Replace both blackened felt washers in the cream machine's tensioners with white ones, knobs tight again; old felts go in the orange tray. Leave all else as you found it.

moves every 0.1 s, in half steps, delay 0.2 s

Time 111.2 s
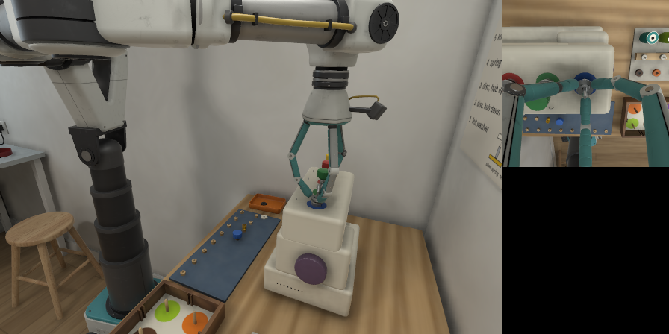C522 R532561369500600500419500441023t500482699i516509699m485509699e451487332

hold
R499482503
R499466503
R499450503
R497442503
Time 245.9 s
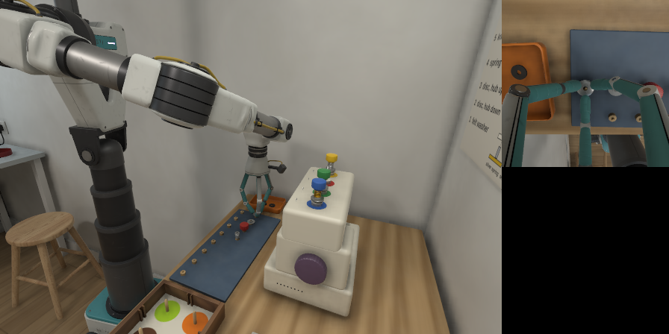C522 R504618447500600500419500441016t500487699i513508700m487507700e469514371

hold
hold
R501474502t500511496i483490493m516491494
R500446500t500512495i482489492m517490493
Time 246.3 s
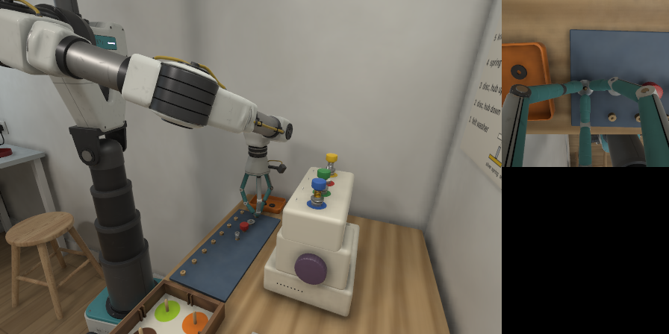C522 R504618447500600500419500441012t500489699i511507700m488506699e469514371

R503420497t500511496i483490493m516491493
R504412488
R514406469
R524400449
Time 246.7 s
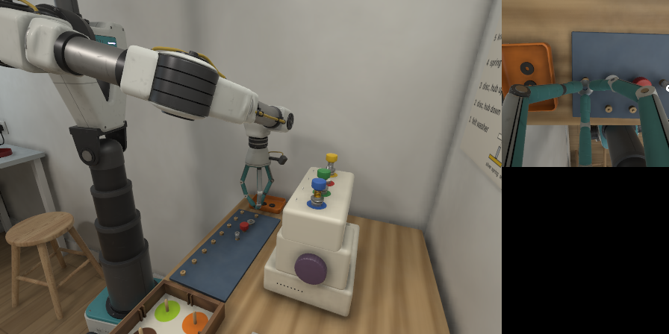C522 R504609446500600500419500441012t500489698i511507700m488506699e469510370

R531398433
R533396428t500509497i486491494m514492495
R533396428
R534396430
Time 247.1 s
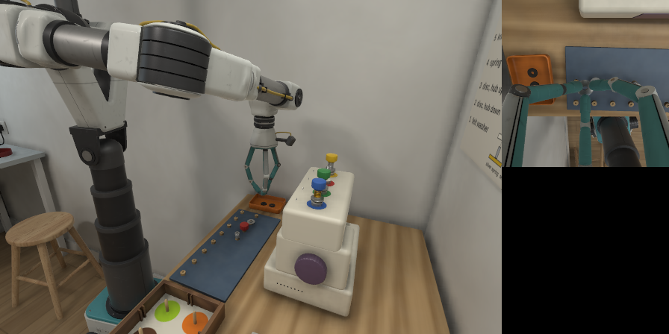C522 R508594439500600500419501441012t500489698i511507700m488506699e468501361

R534398430
R534396430
R534396430
R534398430
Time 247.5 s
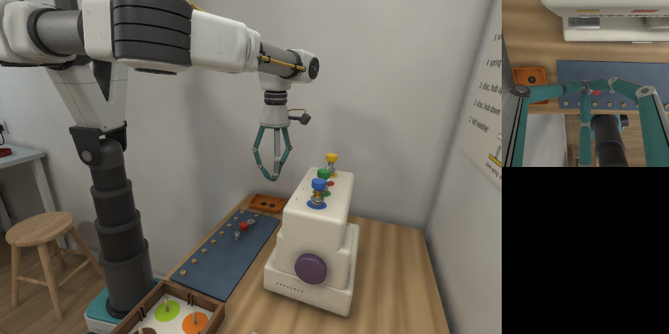C522 R514576426500600501419500441012t500489698i511507700m489506700e465491352

R538402429
R549406429
R566424431
R583444436
